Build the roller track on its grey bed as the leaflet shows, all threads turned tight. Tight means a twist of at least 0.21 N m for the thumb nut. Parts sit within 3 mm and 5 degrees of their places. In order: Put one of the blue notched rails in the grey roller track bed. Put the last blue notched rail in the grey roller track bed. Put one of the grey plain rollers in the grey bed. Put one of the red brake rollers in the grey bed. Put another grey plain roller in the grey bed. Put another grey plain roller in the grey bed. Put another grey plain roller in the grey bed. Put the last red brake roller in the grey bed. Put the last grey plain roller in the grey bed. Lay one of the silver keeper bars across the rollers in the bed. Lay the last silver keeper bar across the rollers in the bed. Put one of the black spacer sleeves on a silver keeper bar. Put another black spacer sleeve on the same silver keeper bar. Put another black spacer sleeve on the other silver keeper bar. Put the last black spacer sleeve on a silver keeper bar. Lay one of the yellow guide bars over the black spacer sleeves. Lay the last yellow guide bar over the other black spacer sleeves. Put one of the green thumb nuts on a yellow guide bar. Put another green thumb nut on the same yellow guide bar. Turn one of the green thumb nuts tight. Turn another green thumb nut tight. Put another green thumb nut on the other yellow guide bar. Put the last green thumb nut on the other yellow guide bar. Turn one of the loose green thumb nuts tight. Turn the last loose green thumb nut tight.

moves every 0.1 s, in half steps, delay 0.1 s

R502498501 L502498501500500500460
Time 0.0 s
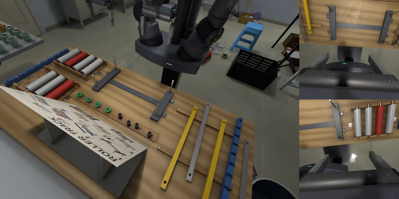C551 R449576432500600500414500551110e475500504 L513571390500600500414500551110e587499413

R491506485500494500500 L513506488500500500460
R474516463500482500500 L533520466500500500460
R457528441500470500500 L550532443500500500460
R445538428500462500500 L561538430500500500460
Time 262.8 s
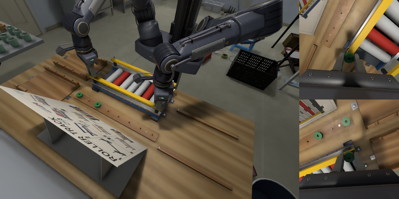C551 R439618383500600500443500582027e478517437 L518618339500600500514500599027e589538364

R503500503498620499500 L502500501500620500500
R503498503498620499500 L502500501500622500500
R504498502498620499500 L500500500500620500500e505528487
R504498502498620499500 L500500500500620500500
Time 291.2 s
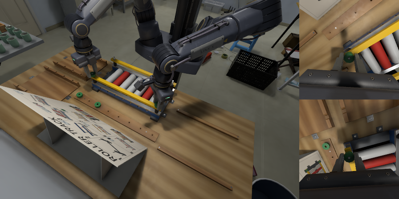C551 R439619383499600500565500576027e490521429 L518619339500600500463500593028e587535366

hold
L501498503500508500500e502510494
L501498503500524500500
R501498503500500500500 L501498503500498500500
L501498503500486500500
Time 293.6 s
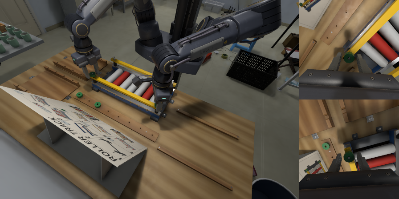C551 R439619383499600500565500576042e490521429 L517618339501600500489500599042e588537365

L459468509500512506500
L429484514500520511500
L407496516500528515500e452530485
L397500518501532520500e449538483
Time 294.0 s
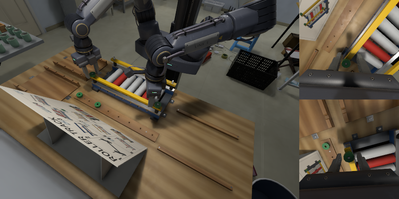C551 R439619383499600500565500576042e490521429 L507613341495600500499500600042e584537365

L395504519502536522500e446544484
R499494502 L397510520502534520500e443548487
R495472496 L399518519502530516500e435552490
R488454487500496500500 L398526521503526514500
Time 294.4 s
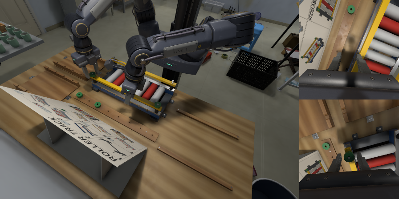C551 R439618383499600500565500576042e490521429 L484615345481598505525500597042e572546362

R472458469500488500500 L403532520503520514500
R453482450500482500500 L405534521504518512500
R446528447501480498500 L407534520502518510500
R446566452501478498500 L407536520502516510500
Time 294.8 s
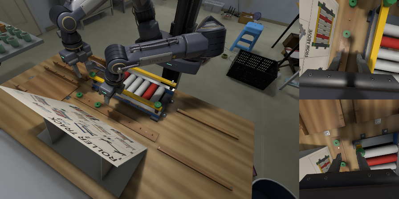C551 R431612375499600500557500582042e485523428 L463622349474596512540500592042e556557363

R457584463500482500500 L423534518503512508500
R468584472497486501500 L444532516502510505500
R483568484497492501500 L468530509500506504500
R495546496 L490528504
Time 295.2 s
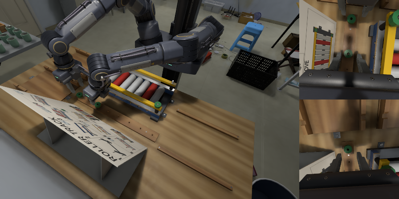C551 R422630367500600501547499588042e474539419 L447630353471594517548500588042e539567370

R503522499 L502518501
R504506502500500500500
hold
hold
hold
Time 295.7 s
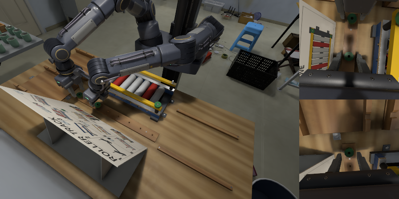C551 R422634367500600500546500589042e473543418 L447633353470594516548500588042e538570370

hold
R502498501 L504498502
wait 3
R501514503500502500500 L504514502
R498528504498504499500 L504528502
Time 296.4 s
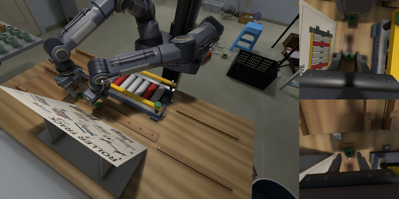C551 R422634367500600500546500589042e473543418 L447633352470594516548500588042e538570370

R498532504 L504532502
R501522503 L502522501e498526499
R502512501 L502512501e497518501
hold
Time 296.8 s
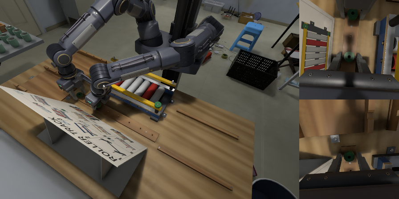C551 R422640367500600500548500588042e471546417 L447639352470594516548500588042e538573369

hold
hold
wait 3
R504498502
hold
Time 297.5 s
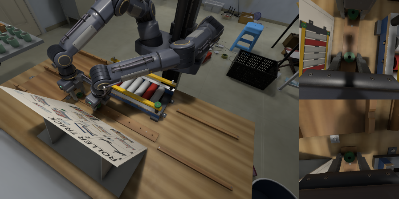C551 R422641367500600500548500588042e471546417 L447640352470594516548500588042e538574370

L503498503
hold
hold
R502498501500500500460 L502498501500500500460
R502498501500500500460 L502498501500500500460
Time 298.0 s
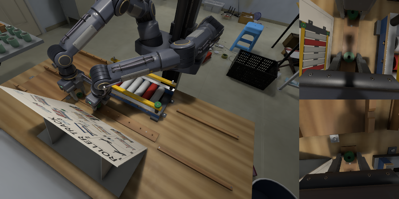C551 R422641367500600500548500588042e472546417 L447640353470594516548500588042e538574369

R501498503500500500460 L501498503500500500460
R501498503500500500468
L502498501500500500466
hold
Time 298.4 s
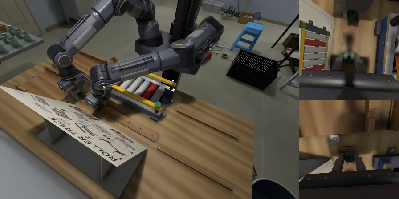C551 R422641367501600500548500588029e471546417 L447640352470594516548500588029e538574370

R502498501
L503500503
hold
hold
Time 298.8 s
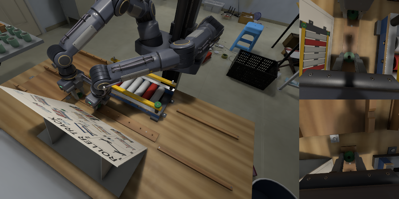C551 R422641367501600500548500588029e471546417 L447640352470594516548500588029e538574370

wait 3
R503472503500496500500 L504472500
R504446506499488502500 L513444501
R508434512499468502500 L538424498
R514440519502448501500e509460519 L563424494
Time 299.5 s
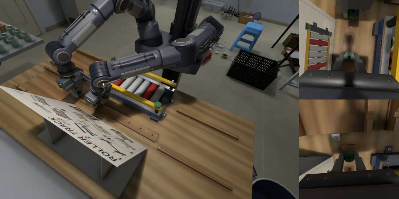C551 R422636367500600499544500590029e472543418 L448634352470594517548500588029e539570369

R518448520502438501500e509462521 L584430496
R518454525500436500500e505460526 L594438504
R518458525501436498500e501460529 L598448514
R517458527500436500500e499462528 L601456522e605456483
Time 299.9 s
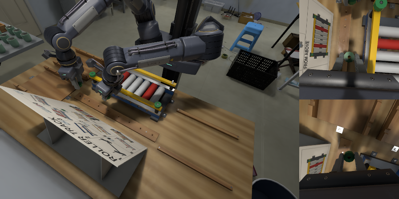C551 R425625371500600500504500600029e474533424 L464620352470594516548500588029e558558362

R519460527500436500500 L603466527
R519462527500436500500 L604472532
R520464530502436501500 L601478537
R521466533502436501500 L604484541
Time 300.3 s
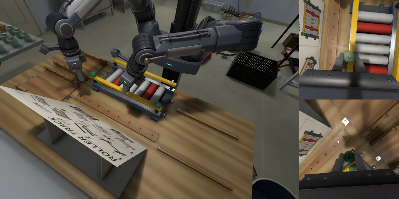C551 R429616376500600500457501590029e475523431 L486612357470594516548501588029e581547360

R524466536500436500500 L605486543e599470522
R526470537501436498500 L601488544
R528476542501436498500 L601490544
R532480548500436500500 L603490545
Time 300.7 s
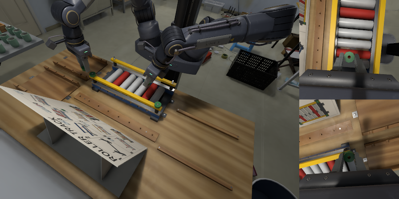C551 R434609384500600500420500560029e475515441 L508609365470594516548501588029e602539366

R539488557500436500500 L602490542
R543496563500436500500 L596492540e586478559
R544502566500436500500 L580500531e570488551
R545504564500436500500 L563510521
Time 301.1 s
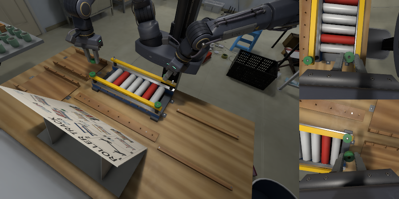C551 R442607395500600500401500515029e475507454 L530608374470594516548501588029e622532378

R540504560502436501500 L532522511
R534504553503436499500 L509528504
R534502549501436498500 L502520501
R532500548500436500500
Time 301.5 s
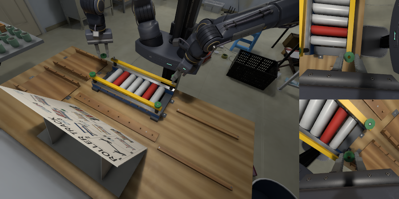C551 R451608408500600501405500467029e474503466 L539612377470594517548500587029e628532382

R531500545500434500500
R526502541500438500500 L499498502
R522508535500446500500
R517512527500458500500
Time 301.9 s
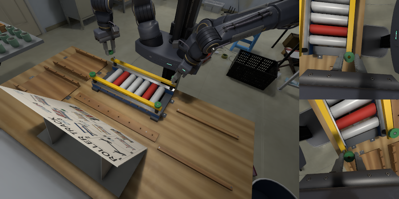C551 R458608417500600500431500427029e473501476 L539613377470594517548500587029e628532382

R511522515500476500500
R504528506500492500500
R501520503e504502480
R499506502500500500500
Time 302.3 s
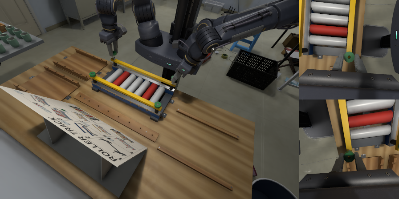C551 R460613420500600500448500415029e472501476 L538613377470594516548500587029e628532382

hold
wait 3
R499500502
L499500502
hold
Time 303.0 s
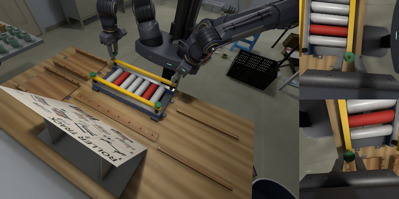C551 R460614420500600500448500415029e473501475 L538613377470594516548500587029e628532382

hold
L499498502
hold
R499500502
R498500504
R497504503 L500500504
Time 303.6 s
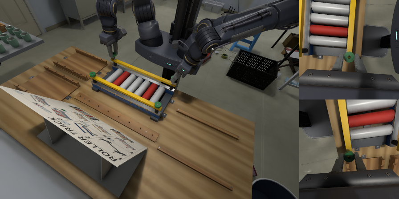C551 R460614420500600500448500415029e473501475 L538613377470594516548500587029e628532382

R498508504 L500506504
R499510502 L499510502
R501510503 L499510502
R501498503 L501498503
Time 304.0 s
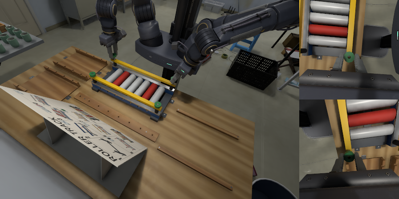C551 R459616420500600500448500415029e473501474 L538615377470594516548500588029e628532381

hold
hold
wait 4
L499502502
L499506502
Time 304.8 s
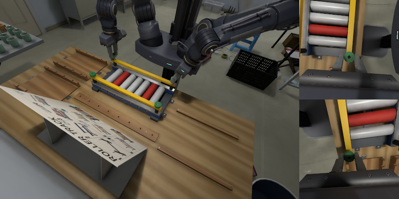C551 R459616420500600500448500415029e473501474 L538614377470594516548500587029e628532381

L499510502
R499498502 L501510503
L501510503499500502500
R499498502 L499510502
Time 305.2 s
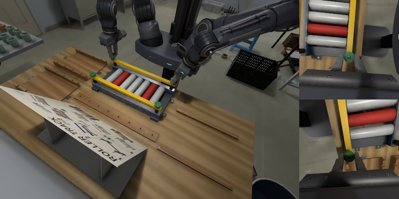C551 R459616420500600500448500415029e473501474 L538616377470594517548500588029e627533380

R499502502 L501508503
R499500502 L501498503
hold
hold
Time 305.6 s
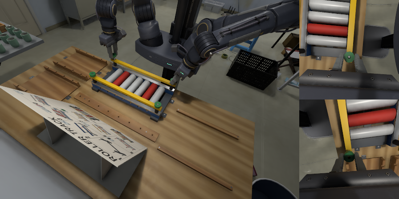C551 R459616420500600500448500415029e473501474 L538617377469594516548500588029e628534380

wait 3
R501500503
R501506503
R501510503
R499498502
hold
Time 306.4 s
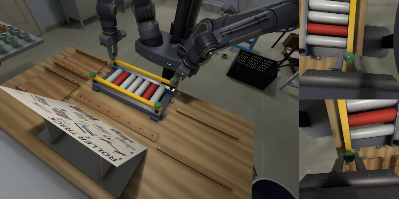C551 R459616421500600500448500415029e473501474 L538617377469594516548500588029e628533380

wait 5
R501498503
hold
R501504503
R501508503
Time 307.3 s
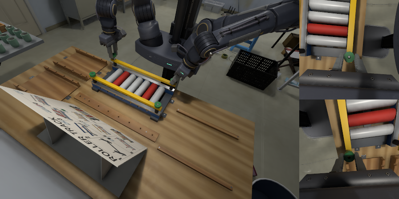C551 R459615420500600500448500415029e473501474 L538617377469594516548500588029e628533380

R501512503
R501498503
hold
hold
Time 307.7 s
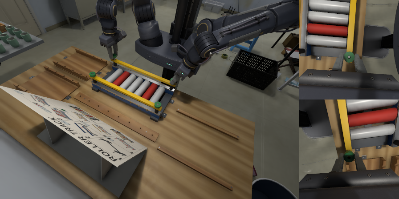C551 R459616420500600500448500415029e473501473 L538617377469594516548500588029e628533380

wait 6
R499500502
R499502502
R501504503
hold
hold
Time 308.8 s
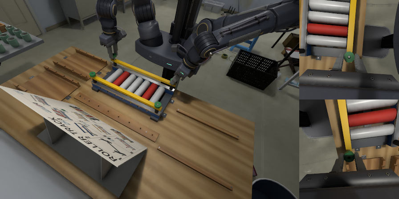C551 R459616421500600500448500415029e473501474 L538617377469594516548500588029e628533380

hold
R500502500
hold
R501502503
R501504503
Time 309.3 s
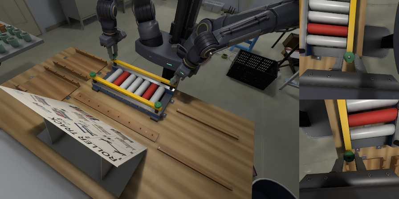C551 R459617420500600501448500415029e472501473 L538617377469594516548500588029e628533380

hold
R499502502
R499502502
R501504503
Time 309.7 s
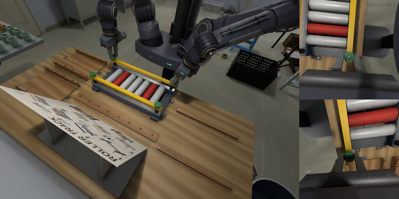C551 R459618420500600500448500415029e472502472 L538617377469594516548501588029e628533380

R501504503
R499504502
hold
hold
R499502502
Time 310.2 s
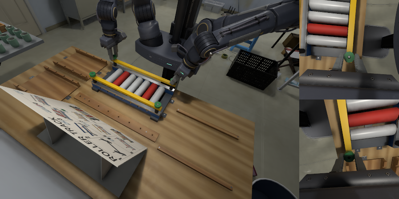C551 R459618420499600500448500415029e472502472 L538617377469594516548500588029e628533380

hold
R501502503
hold
R500502500
R498502499
hold
R497502501
R497502503
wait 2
R498504506
hold
R500502504
R502502505
hold
R503504503
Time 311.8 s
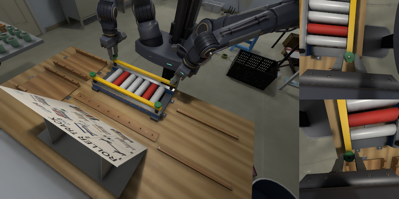C551 R459618420499600500448500415029e472502472 L538617377469594516548501588029e628533380

R504504502
hold
R504502500
R503502499
R503502497
R502502496
R500502496
hold
R497502497
hold
R497502501
R499502502
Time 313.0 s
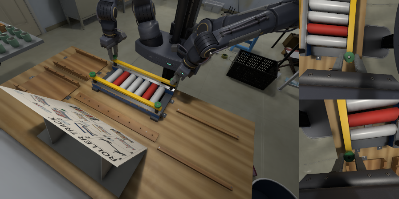C551 R459618420500600501448500415029e472502472 L538617377469594516548501588029e628534380

R500502504500498500500
R501502507
R501502507500500500500
hold
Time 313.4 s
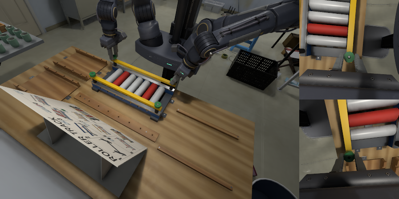C551 R459618420500600500448500414029e472502472 L538617377469594516548500588029e628533380

R502502505
R502504505
R501504507
R501504509
hold
R502502512
R501504513
R501498503500500500500
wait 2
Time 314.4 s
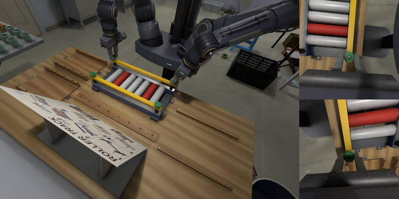C551 R459618420500600500448500414029e472502472 L538617377469594516548501588029e628533380

hold
hold
R500500504500516500500
R500502504500536500500
R501502503500568500500
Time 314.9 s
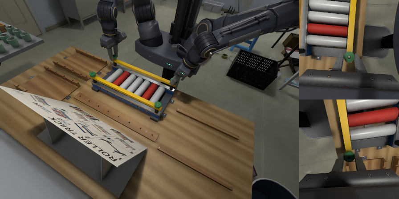C551 R459618420500600500445500417029e472502472 L538617377469594516548501588029e628533380

R501502503500596500500
R499502502500610500500
R499502502500612500500
R499502502500612500500e531498478
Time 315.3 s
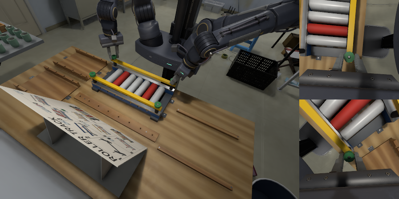C551 R460618421500600500406500465029e476501470 L538617377469594516548501588029e628533380

R497502501500614500500
R497502501500612500500
R497502501500612500500
R497502503500612500500
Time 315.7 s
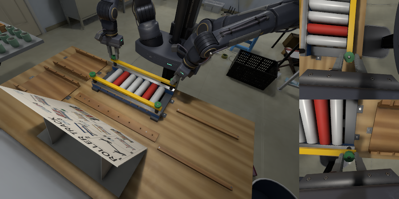C551 R460618421500600501410500544029e482500467 L538617377469594516548501588029e628534380

R495502502500612500500
R495502502499612502500e543504468
R495502502499612502500
R494502504499614502500
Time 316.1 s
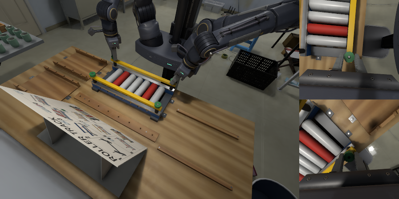C551 R460618420501600500471500596029e489500462 L538617377469594516548501588029e628534380

R494502504499614502500
R494502504500614500500
R493502506500614500500
R495502507501610503500
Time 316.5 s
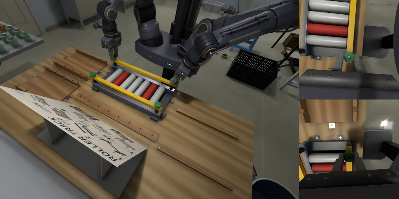C551 R460618420501600500551500586029e499502456 L538617377469594516548500588029e628533380

R495502507501604503500
R495502507502566501500
hold
hold
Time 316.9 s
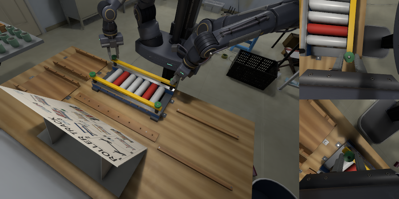C551 R460619420501600499594499534029e508505449 L538617377469594516548500588029e628533380

R497502507502502501500
hold
hold
R499498502500500500500
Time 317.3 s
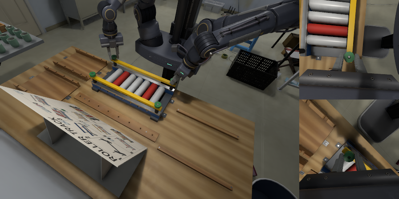C551 R460619420501600499595500532029e508505449 L538617377469594516548500588029e628533380

hold
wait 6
R499500502500498500510 L501498503500500500510
R498500506502484501509 L501498503500500500509
R497502507502464501500 L501498503499492497500
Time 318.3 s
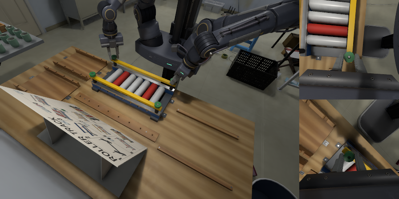C551 R460619420501600499594500533029e508506449 L538617377469594516548500588029e628533380

R497502507500430500500 L499498502498454490500
R498500506500398500500 L501498503496414483500
R498500504500384500500 L501498503498396480500e434414549
R499498502500384500500 L502498501502394479500
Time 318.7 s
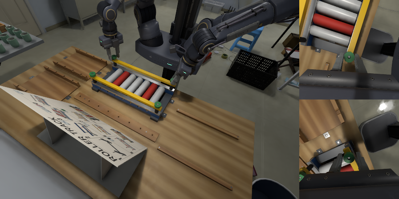C551 R460619421501600500568500574038e501503454 L538617377472596505518500598028e622524386

R500498500500382500500 L502498501506390481500
R499498502500382500500 L499498502508388482500e441480497
R501498503500382500500 L502500501513390484500
R501498503500380500500 L502502501516390487500
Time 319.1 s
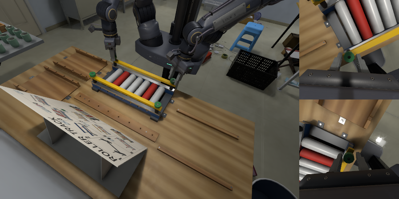C551 R459619421500600500487500599038e490501461 L538617377488599492442500582038e608514390

R501498503500382500500 L501500503515390491500
R499498502500380500500 L500500504513388495500e478498495
R501498503500380500500 L501500503507390499500
R502498501500380500500 L502500501502392501500
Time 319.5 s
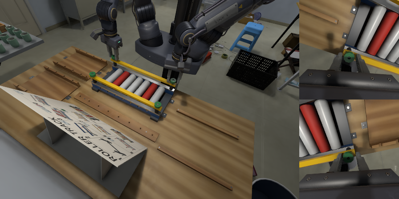C551 R459619421500600500414500551038e481501467 L538618377499600499401500513038e601513388

R501498503500378500500e476502512 L499498502499390502500
R499498502500380500500 L499498502500388500500
R502500501500380500500 L501498503500390500500e489490511
R502500501500380500500 L501498503499390502500
